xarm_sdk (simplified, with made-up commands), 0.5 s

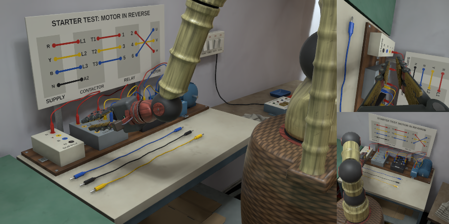R 619 242 139, 91 21 -35, 31 21 93, 19. Base. Camera -239 847 561, 63 -69 -35, -74 -67 -1
arm.set_servo_cartesian([618.9, 242.1, 139.1, 110.6, 7.2, 105.4])
arm.set_gripper_position(123)
base.move(0.0, 0.0, 0.0)

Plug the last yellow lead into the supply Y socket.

arm.set_servo_cartesian([577.4, 258.6, 132.3, 134.1, 45.1, 145.6])
